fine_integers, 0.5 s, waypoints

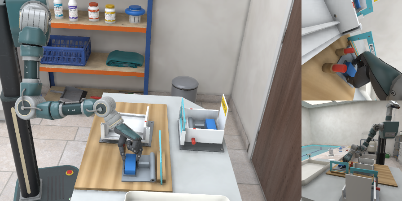R 383 -561 42, -11 -48 -87, 98 -22 -1, 19, tips 13 24 124, 14 72 124, 7 45 62, -10 43 56, -22 42 50. Base. Camera 190 -1514 874, 23 83 -51, 97 -24 5
38294,-56119,4181,21575,17312,-5754,1929,1344,2398,12356,1438,7186,12448,662,4469,6244,-1033,4339,5579,-2196,4164,5049,0,0,0

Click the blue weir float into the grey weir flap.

38337,-56116,5585,21547,17454,-5741,439,2064,6758,10356,2244,2717,10355,664,4444,6268,-1046,4360,5554,-2155,4164,5043,27,-19,9
